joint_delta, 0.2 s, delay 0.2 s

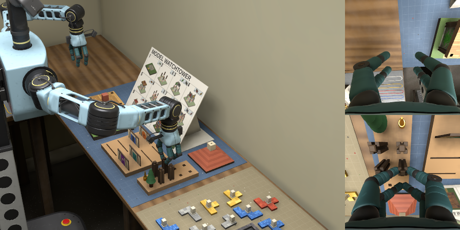R joints 101 69 -117 98 -88 72 110, 465 -371 79, 0 1 -100, -12 99 1, 11, tips 19 -13 130, 19 14 130, -19 5 127, -19 -5 127. L joints 120 92 -113 136 -85 95 -43, 329 319 190, 0 0 -100, 5 -100 0, 50, tips 19 33 131, 19 -33 131, -19 -33 131, -19 33 131. Torso joints 692. Base. Camera -178 -1845 1305, 34 77 -54, 91 -41 0

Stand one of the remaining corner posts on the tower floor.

R556498490557512537536489t500515493i500474486m500484491r500515491 L500500500500500500499501t500500501i500500500m500501500r500499500 B500500500
